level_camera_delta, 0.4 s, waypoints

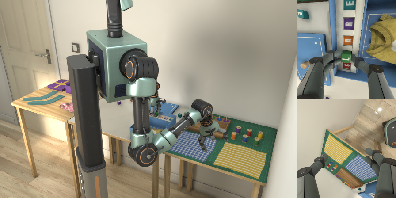R 319 770 1082, 38 91 18, -92 40 -5, 92, tips 0 -55 146, 12 54 147, -12 54 147. L 50 929 1663, 9 98 16, -47 19 -86, 19, tips 0 18 146, 12 -19 147, -12 -19 146. Base. Camera 1819, 0 44 90, 100 0 0

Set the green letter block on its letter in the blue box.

R500500500500500500501t500500500i500500500m500500500 L500500500500500500506t500507498i500500501m500500500 B500500500
